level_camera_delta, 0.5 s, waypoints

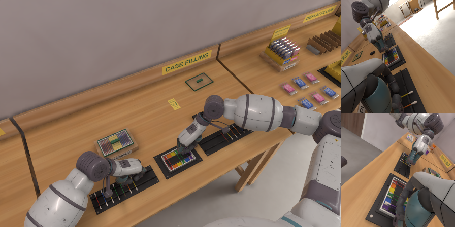R 112 995 571, 2 100 -2, -89 0 -45, 0, tips 24 50 133, 28 65 135, 9 55 84. L -124 995 424, 1 100 -1, -82 0 -57, 0, tips 24 -45 133, 27 -72 135, 8 -54 93. Base. Camera 1025, 3 79 62, 100 -3 0

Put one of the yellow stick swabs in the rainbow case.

R499507502499501500500t501503499i500498499m500500500 L500515501500500500500t500499500i500500500m500500500 B500500500
